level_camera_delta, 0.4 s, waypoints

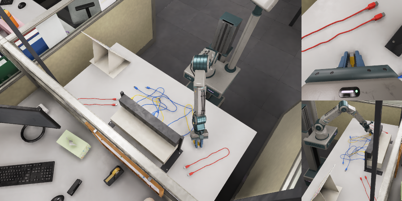R 276 1414 413, 6 84 -53, -100 1 -9, 22. Base. Camera 1431, -3 88 48, 100 4 0

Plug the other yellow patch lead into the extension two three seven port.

R498500521500500500500 B500500500
